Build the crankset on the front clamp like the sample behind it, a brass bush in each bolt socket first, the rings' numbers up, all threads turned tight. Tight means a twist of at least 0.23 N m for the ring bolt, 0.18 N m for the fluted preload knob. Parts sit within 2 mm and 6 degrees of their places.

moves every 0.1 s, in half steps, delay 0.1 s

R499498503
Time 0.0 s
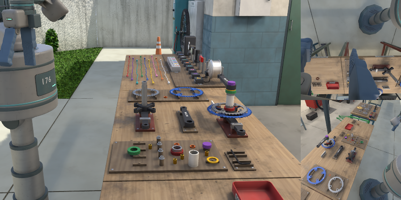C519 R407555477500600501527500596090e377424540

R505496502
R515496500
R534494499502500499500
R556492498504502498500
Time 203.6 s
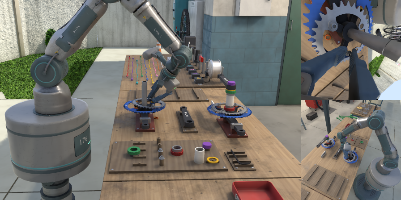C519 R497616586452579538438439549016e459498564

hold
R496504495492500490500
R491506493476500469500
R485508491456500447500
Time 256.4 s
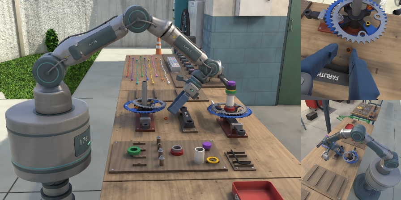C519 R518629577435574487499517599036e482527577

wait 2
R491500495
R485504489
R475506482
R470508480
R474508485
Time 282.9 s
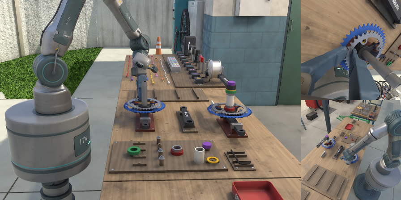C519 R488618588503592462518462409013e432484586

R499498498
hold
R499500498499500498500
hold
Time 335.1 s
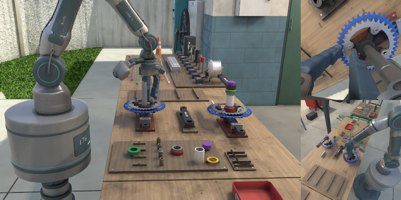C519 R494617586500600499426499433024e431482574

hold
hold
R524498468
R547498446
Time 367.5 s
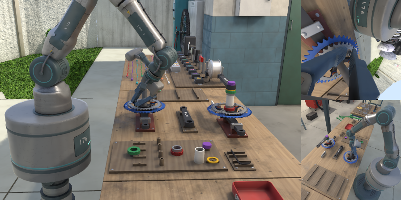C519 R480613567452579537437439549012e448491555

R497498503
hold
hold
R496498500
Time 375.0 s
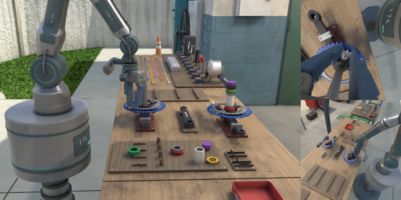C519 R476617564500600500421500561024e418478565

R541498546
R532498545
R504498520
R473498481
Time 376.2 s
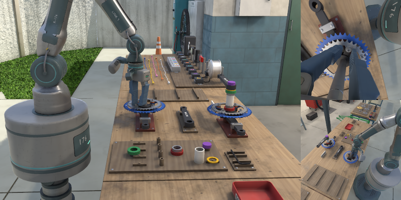C519 R481617568499600500421499561024e422479567

R457496455
R473496457
R505498481
R532500519
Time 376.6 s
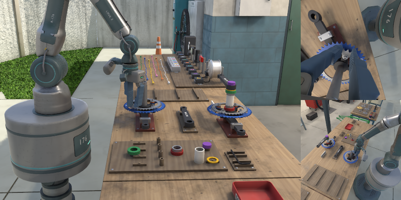C519 R476617563500600500421500561024e418478565

R541500546
R532498545
R504498520
R473498481
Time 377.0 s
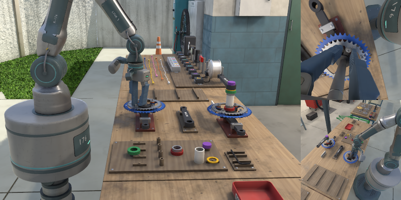C519 R482617569499600500421499561024e422479567

R457498455
R473498457
R505498481
R532498519
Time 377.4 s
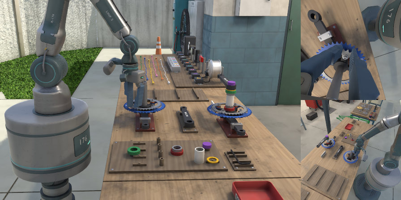C519 R477617564500600500421500561024e418478565

R543498545
R540498540
hold
R511498500
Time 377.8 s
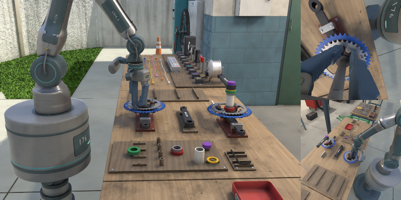C519 R482618569498600500421499561024e423479567

hold
hold
R504498500
R498498501500498494500
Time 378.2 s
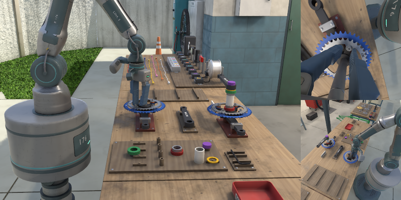C519 R482618569498600500421499562024e423479567

R480498478
R466498454
R476498454
R505498476
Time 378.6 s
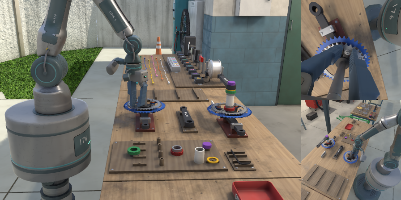C519 R479618565501600500421501561024e419478566

R535498516
R551498544
R542498543
R513498516
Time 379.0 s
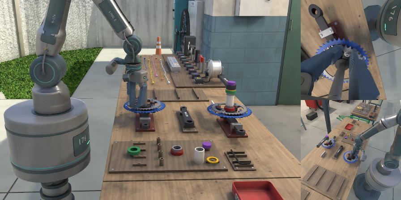C519 R480618567499600500421499561024e422479566

R482496477
R463496453
R477496455
R505498476
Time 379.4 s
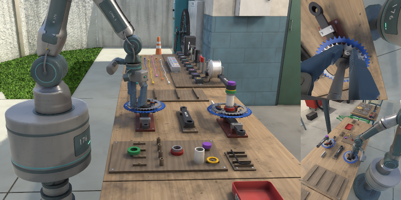C519 R479618565500600500421500561024e419478566

R535498516
R551498544
R542498543
R514498518
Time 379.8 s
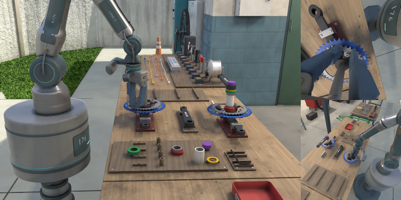C519 R480618567499600500421499561024e422479566

R483498479
R465498452
R476496454
R505496476
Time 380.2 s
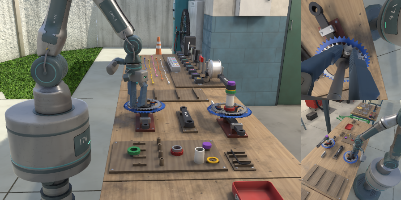C519 R479618565500600500421500561024e420478566

R535496516
R552496546
R545496546498502494500
R515496520
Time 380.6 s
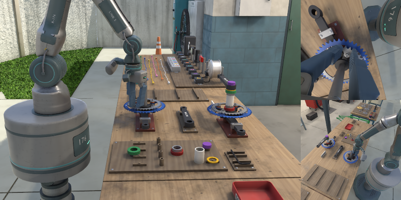C519 R480618567499600500421499561024e422479566

R483496479
R463496453
R476496454
R505496476
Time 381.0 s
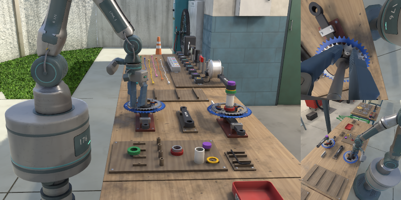C519 R479618565501600500421501562024e419478566

R535498516
R552498546
R544498544
R514496518
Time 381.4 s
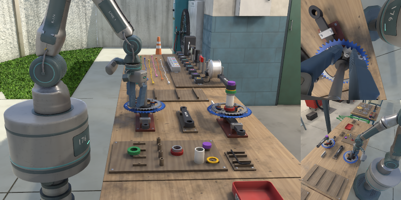C519 R479618565499600500421499561024e422479566

R483496479
R466496454
R477498455
R505498476
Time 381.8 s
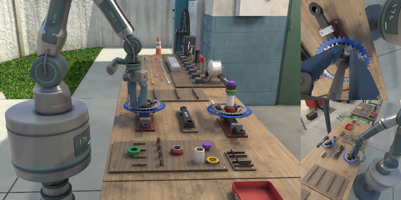C519 R479618565501600500421500562024e419478566

R534498514
R551498544
R544498544
R518498523
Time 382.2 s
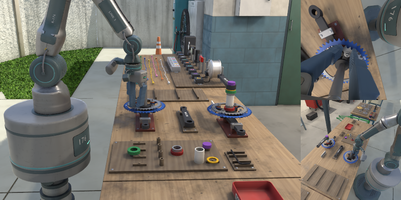C519 R480618567499600500421499561024e422479566

R502496506
hold
hold
R498480501
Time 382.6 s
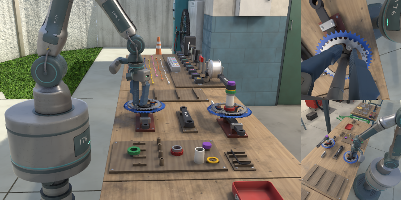C519 R482618570500600500421501562024e422479567

R498462501
R498448501
R496436502
R496408502
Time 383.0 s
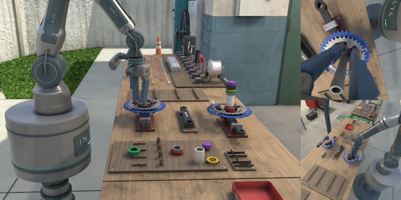C519 R483611570501600499421501562024e416477567

R496384500
R496386500
R497404499
R500434500
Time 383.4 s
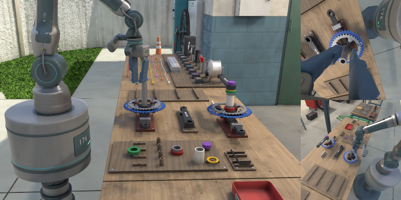C519 R482590570502600499421502562024e400475566

R498458501
R498480501
hold
hold
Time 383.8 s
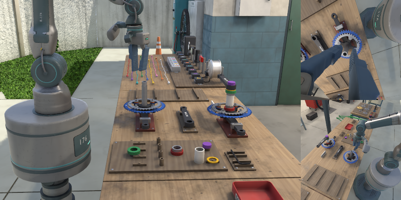C519 R482580570501600499421501562024e395475566

hold
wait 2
R500498500
hold
hold
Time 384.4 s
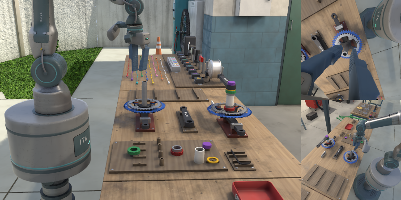C519 R482580570501600499421501562024e396475566

hold
hold
B502494500
B504483500
B508471500
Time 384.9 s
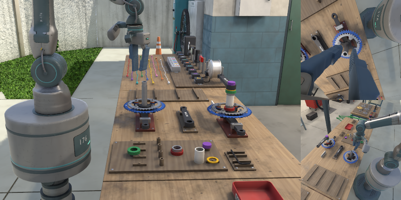C519 R483580570501600499421501562024e396475565

B511460500
B513451500
B515444501
B516439501
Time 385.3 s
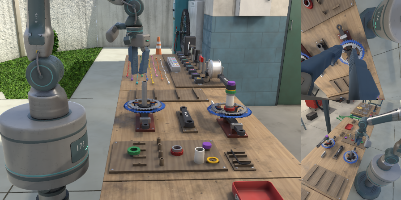C519 R483580553501600499421501562024e396475549

B517436500
B517436500
B517438500
B516442500
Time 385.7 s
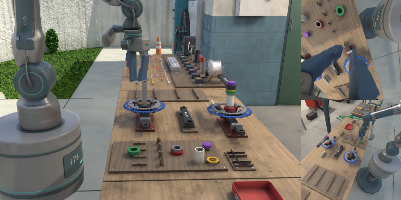C519 R482580526501600499421501561024e395475522

B514449500
B511459500
B508470500
B505481500
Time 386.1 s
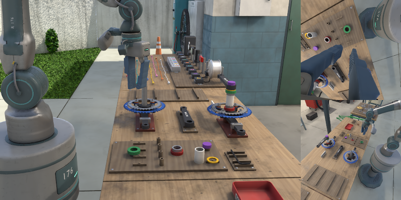C519 R482580502501600500421501561024e395475499

hold
hold
hold
hold
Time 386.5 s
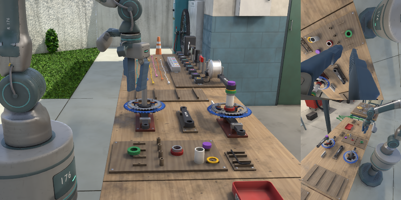C519 R482580498501600500421501561024e395475494

hold
R508504494497508503496
R521510493493520505500
R540522488488536512500
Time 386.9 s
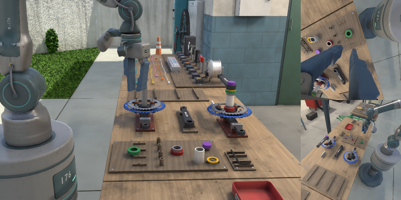C519 R482581498500600499422501563024e397475495

R556530483484550518500
R571540479484562524500
R580544478484570528500
R583546476488574533500
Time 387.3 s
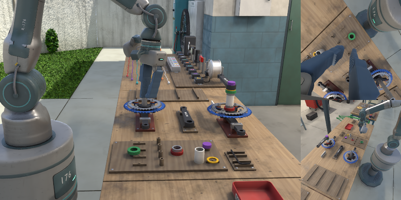C519 R492586495489599491443501582020e419478496

R582546479490574534500
R582544479495574535500
R581544481501574534500
R584544482507576532500
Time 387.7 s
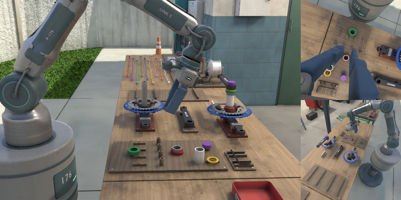C519 R510596490460592497494500600020e454495493

R586544484511576532500
R587544485517576530500
R590544486520576528500
R592542488525576524500
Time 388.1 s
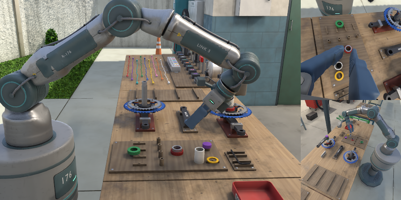C519 R529606487445578529548501588020e478523480

R594542487530576520500
R594538487532574515500
R592536488531572513500
R580530490529562507500
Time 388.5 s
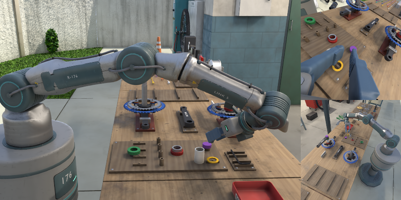C519 R549616484460560569587501550020e487552464

R566524492525552503500
R548512495517538499500
R532506498511524500500
R515500500506512498500
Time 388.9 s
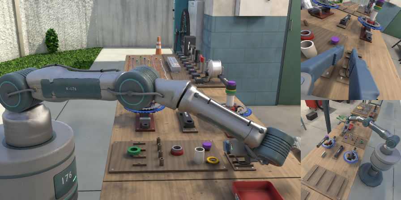C519 R565623481492543590600501509020e487564456

hold
hold
hold
hold
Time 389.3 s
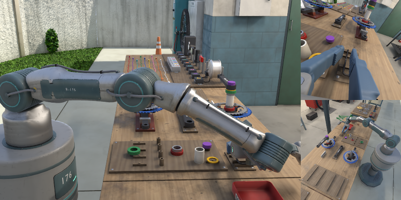C519 R568624480497540591600500503020e487565456

hold
hold
R495496504
hold
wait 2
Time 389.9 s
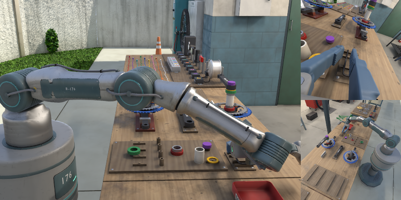C519 R567623481497540591600500503020e487564456

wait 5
R497502503500500500494
R497508508
R494518511
R495524513500502500500
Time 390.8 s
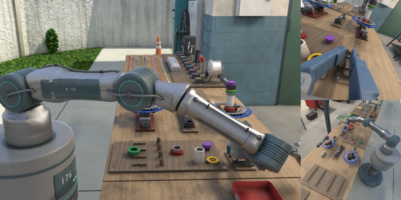C519 R568625482497540591600500503014e487565456

R493526509
R493520505
R494514502
R494508502
